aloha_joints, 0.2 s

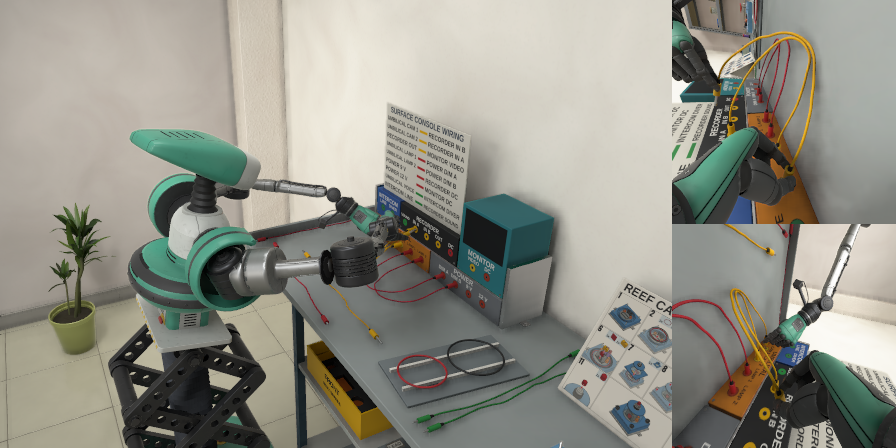R joints 121 45 -116 101 83 -11 -50, 648 -59 153, 86 9 -50, -11 99 -1, 2, tips 15 36 124, 15 60 126, 7 45 62, -10 43 56, -22 42 51. L joints 91 44 -89 76 110 -30 -91, 706 149 39, 71 -1 -70, 2 100 0, 2, tips 16 -35 124, 16 -59 126, 7 -45 62, -10 -43 56, -22 -42 51. Torso joints 196. Base. Camera -276 -1354 948, 43 79 -43, 88 -47 0
[1.590, 0.771, -1.562, 1.330, 1.924, -0.525, -1.581, 0.03, 0.016, -0.035, 0.124, 0.016, -0.059, 0.126, 0.007, -0.045, 0.062, -0.010, -0.043, 0.056, -0.022, -0.042, 0.051, 2.115, 0.793, -2.030, 1.770, 1.442, -0.193, -0.880, 0.02, 0.015, 0.036, 0.124, 0.015, 0.060, 0.126, 0.007, 0.045, 0.062, -0.010, 0.043, 0.056, -0.022, 0.042, 0.051, 0.196, 0.000, 0.000, 0.000]

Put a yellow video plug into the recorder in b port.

[1.590, 0.752, -1.557, 1.300, 1.926, -0.530, -1.584, 0.00, 0.019, -0.063, 0.112, 0.021, -0.032, 0.113, 0.006, -0.045, 0.063, -0.011, -0.043, 0.056, -0.022, -0.042, 0.051, 2.115, 0.791, -2.031, 1.767, 1.449, -0.192, -0.886, 0.00, 0.015, 0.045, 0.122, 0.017, 0.051, 0.123, 0.007, 0.045, 0.062, -0.010, 0.043, 0.056, -0.021, 0.041, 0.052, 0.196, 0.000, 0.000, 0.000]
